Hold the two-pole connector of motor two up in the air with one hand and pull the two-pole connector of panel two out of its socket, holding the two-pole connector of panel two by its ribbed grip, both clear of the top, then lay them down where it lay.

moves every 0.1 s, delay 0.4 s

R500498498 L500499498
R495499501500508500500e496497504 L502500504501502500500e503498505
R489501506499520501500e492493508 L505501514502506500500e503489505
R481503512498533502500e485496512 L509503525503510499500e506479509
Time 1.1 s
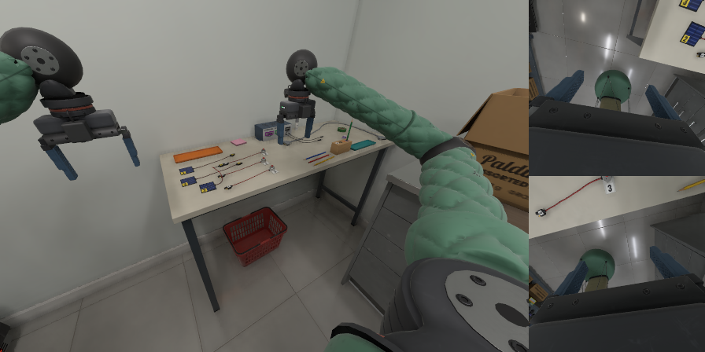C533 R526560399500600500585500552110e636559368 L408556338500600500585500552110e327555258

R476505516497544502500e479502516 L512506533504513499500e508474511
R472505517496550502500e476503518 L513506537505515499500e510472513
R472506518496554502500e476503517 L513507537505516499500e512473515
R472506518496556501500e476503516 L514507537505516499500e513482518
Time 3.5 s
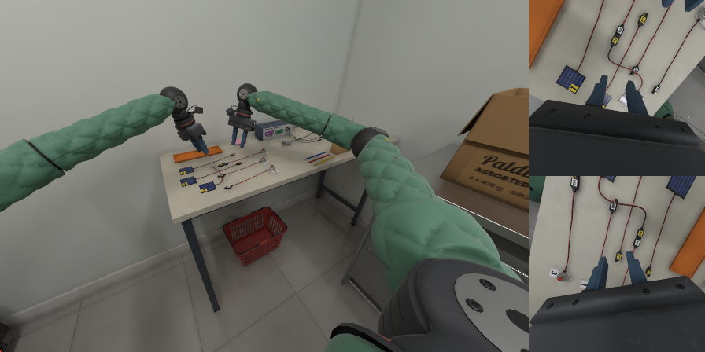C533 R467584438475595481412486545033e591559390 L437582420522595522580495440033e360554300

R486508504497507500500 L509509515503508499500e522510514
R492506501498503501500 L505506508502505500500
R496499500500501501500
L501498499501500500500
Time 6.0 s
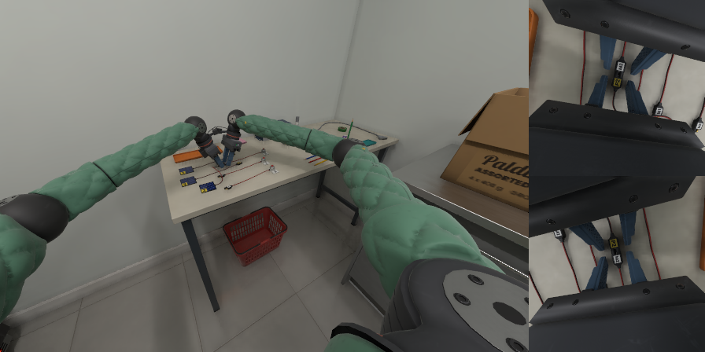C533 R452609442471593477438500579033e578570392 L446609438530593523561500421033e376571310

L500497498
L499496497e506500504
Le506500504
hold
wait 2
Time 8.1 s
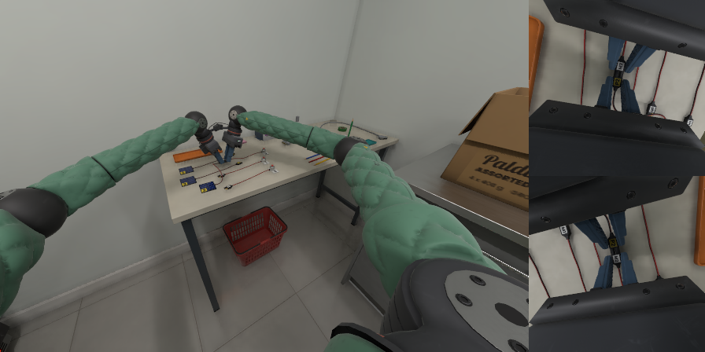C534 R454604442471593477438500579016e580568392 L448603438529593523562500421016e377567311

R502492498 L502492498e509500505
R500496499
hold
hold
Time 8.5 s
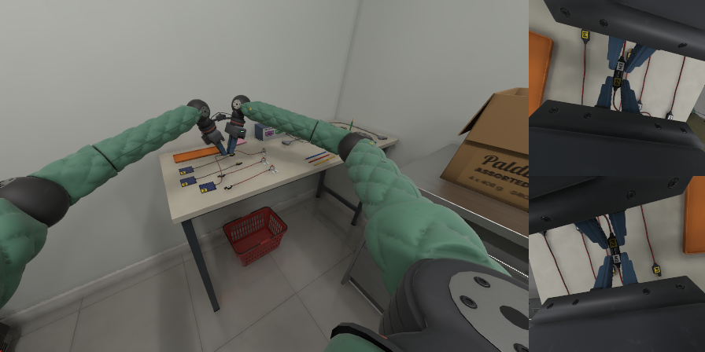C533 R458593443470593477438500579016e582564392 L452593438529593523562500421016e380562313

hold
hold
L500498499
R499498498
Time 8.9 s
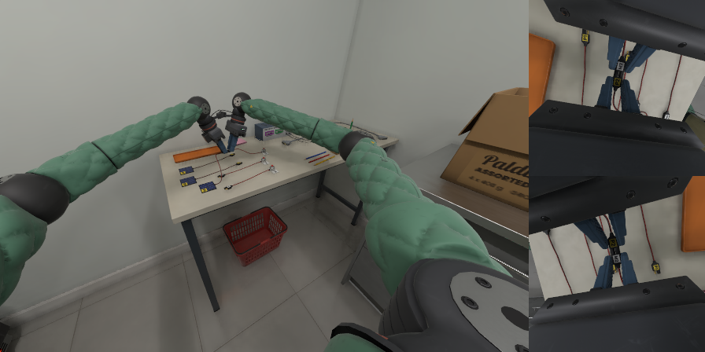C534 R459592443471593477438500579016e582563392 L453591438529593523562500421016e380560313

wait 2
L496498495
L492498492
L486498489
L482498486
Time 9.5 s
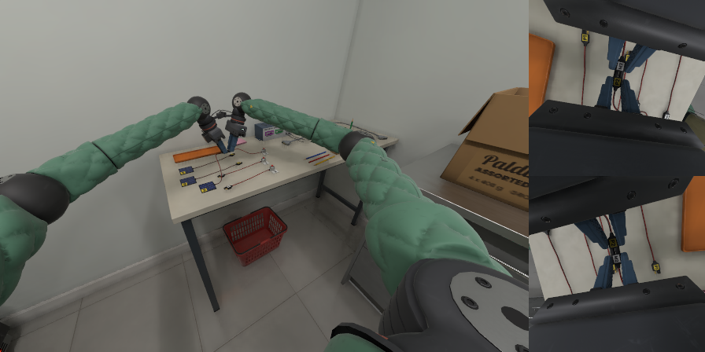C534 R459592443471593477438500579016e582563392 L453591438529593523561500421016e380560314

L480498485
R500499499 L485499487500500500500
R498506499 L489507492
R496515500 L494515498
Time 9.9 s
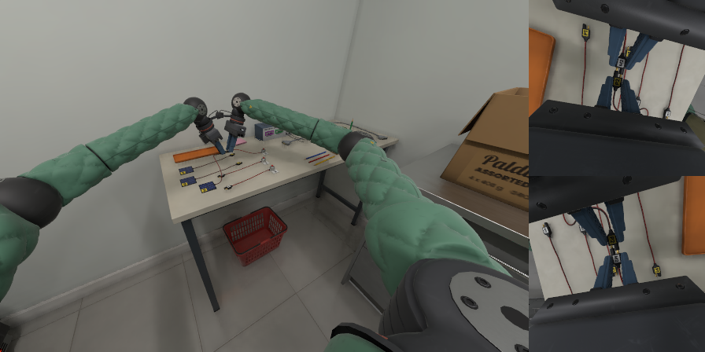C534 R458592442470592476438500579016e582564392 L450591436530593523562500421016e377562312

R494523501 L496524502e506515503
R493528502 L495528503e506515503
R492527501 L494527503
R493522500 L495522501
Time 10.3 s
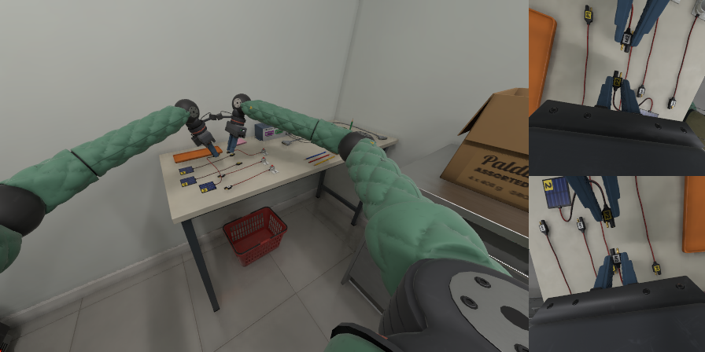C533 R458593443471593477438500579016e582564392 L444593432530593523562500421016e371563308

R495516499 L496516500
R498507499 L498508500
R499501499 L499502499
hold
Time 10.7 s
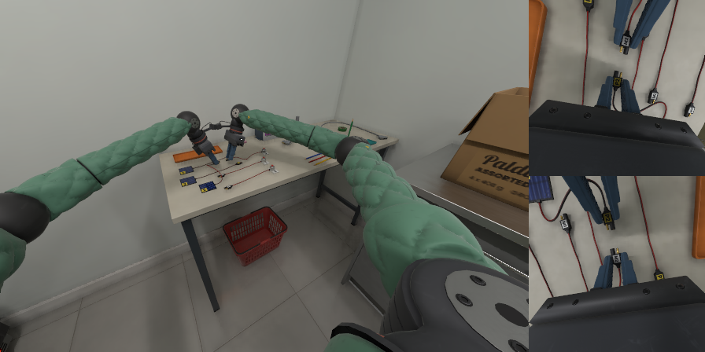C534 R455605444471593477438500579016e580568392 L442604433530593523562500421016e371568307

R499499499
hold
hold
hold
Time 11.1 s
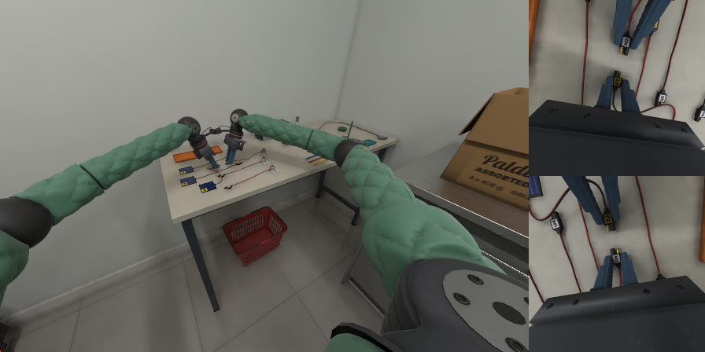C533 R454609444471593477438500579016e580570392 L441608434530593523562500421016e371571307

R500498499500500500516 L500499499500500500516
hold
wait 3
L500497498
R500494498 L499494498
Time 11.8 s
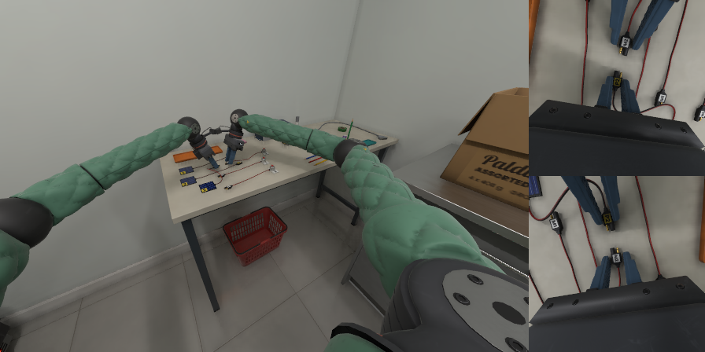C533 R454609444471593477438500579032e579570392 L441608434530593523562500421026e371571307

R500489499 L499488498
R501481500 L498480497
R503473501 L497473496
R505466502 L494468495e502486502
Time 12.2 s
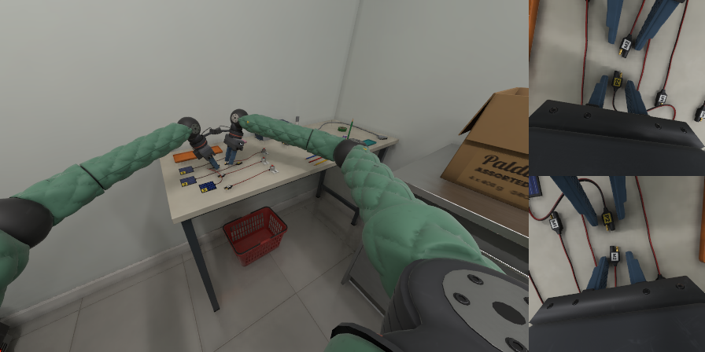C533 R454609444471593477438500579032e579570392 L441608434530593523562500421032e371571307

R507463504 L492464493
R508464505 L491464492
R508467505 L492467492
R507473504 L492473493
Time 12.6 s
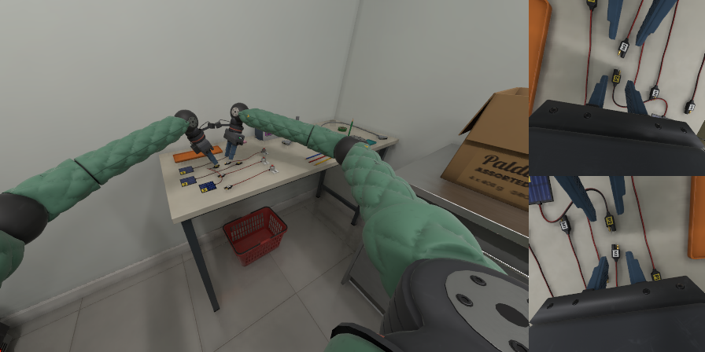C534 R455601445470593477438500579032e579568392 L440600433530593523562500421032e370568306

R506479504 L493479494
R504486502 L495486495
R502493500 L498493497
hold
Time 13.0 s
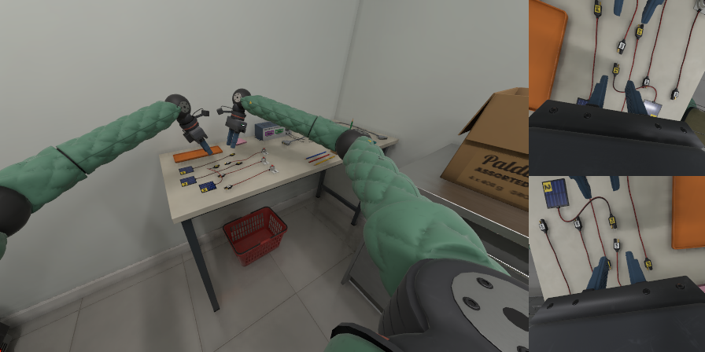C533 R459587447470593477438500579032e579562393 L437586430530593523562500421032e367561305

R500498499
hold
hold
hold
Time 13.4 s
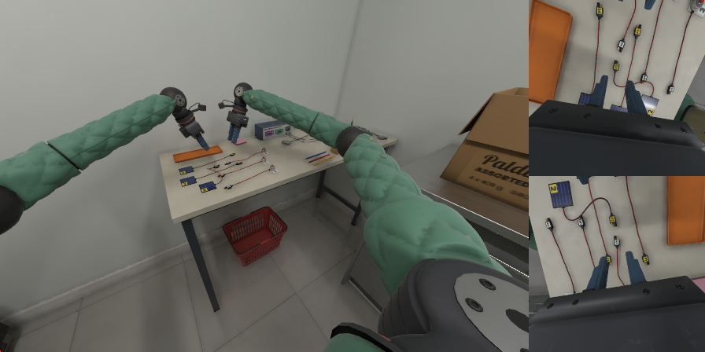C533 R460583449470593477438500579032e580560393 L435582429530593523562500421032e366558304

hold
hold
hold
hold
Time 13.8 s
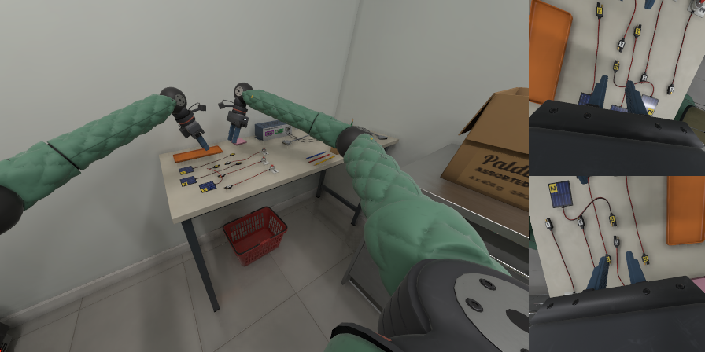C533 R460583449471593477438500579032e580560393 L435582429530593523562500421032e366558304

hold
hold
hold
hold
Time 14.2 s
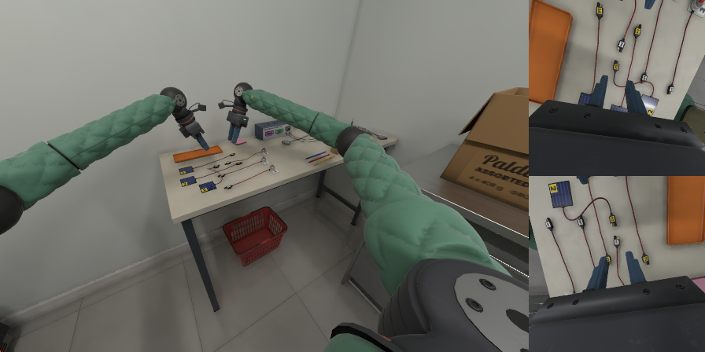C533 R460583449471593477438500579032e580560393 L435582429530593523562500421032e366558304

done
